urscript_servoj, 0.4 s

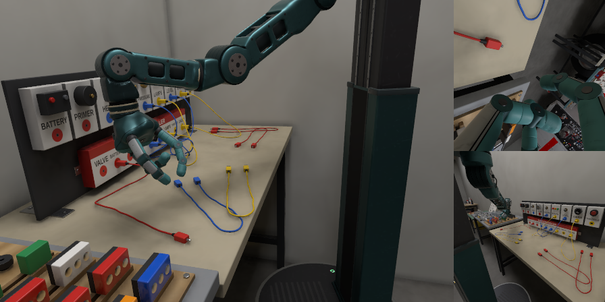R joints -35 53 47 5 -103 -111, 445 377 139, -59 38 -71, -59 39 71, 33, tips 0 27 114, 21 12 153, -20 12 152. Torso joints 680. Base. Camera 312 963 372, 3 -95 -30, -100 -1 -5
servoj([-0.6022, 0.9299, 0.8286, 0.0794, -1.7937, -1.9427])
rq_move(198)
set_thumb([0.000, 0.027, 0.114])
set_index([0.021, 0.012, 0.153])
set_middle([-0.020, 0.012, 0.152])
set_torso([0.680])
set_base([0.000, 0.000, 0.0000])

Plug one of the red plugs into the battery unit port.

servoj([-0.6008, 0.9302, 0.8245, 0.0796, -1.7905, -1.9443])
set_thumb([0.000, 0.027, 0.113])
set_index([0.020, 0.012, 0.152])
set_middle([-0.021, 0.012, 0.152])
set_torso([0.632])
set_base([0.000, 0.000, 0.0001])
